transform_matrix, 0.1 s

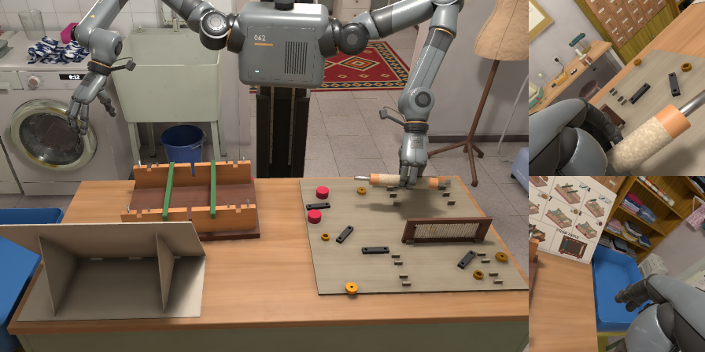R 424 -511 223, 0 -1 -100, 91 -42 0, 96, tips 17 -13 122, 29 106 123, 6 107 125, -18 107 121. L 455 382 116, 0 0 -100, -100 0 0, 27, tips 17 -25 123, 26 -69 124, 6 -69 124, -14 -42 56. Base. Camera 1455 91 839, -80 -8 -60, -11 99 1
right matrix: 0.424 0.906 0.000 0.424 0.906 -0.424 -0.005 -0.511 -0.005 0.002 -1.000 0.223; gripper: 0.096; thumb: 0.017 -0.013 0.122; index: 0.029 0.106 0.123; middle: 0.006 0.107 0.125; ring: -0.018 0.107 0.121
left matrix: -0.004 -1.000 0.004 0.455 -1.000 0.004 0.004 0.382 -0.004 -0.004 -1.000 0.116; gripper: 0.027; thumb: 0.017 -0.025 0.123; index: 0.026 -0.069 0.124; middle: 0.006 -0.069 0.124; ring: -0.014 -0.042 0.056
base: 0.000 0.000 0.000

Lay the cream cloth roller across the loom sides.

right matrix: 0.424 0.906 0.002 0.423 0.906 -0.424 -0.005 -0.511 -0.003 0.004 -1.000 0.224
left matrix: -0.003 -1.000 0.004 0.454 -1.000 0.003 0.004 0.381 -0.004 -0.004 -1.000 0.116; gripper: 0.012; thumb: 0.019 -0.045 0.117; index: 0.025 -0.059 0.121; middle: 0.006 -0.059 0.121; ring: -0.013 -0.042 0.056
base: 0.000 0.000 -0.106
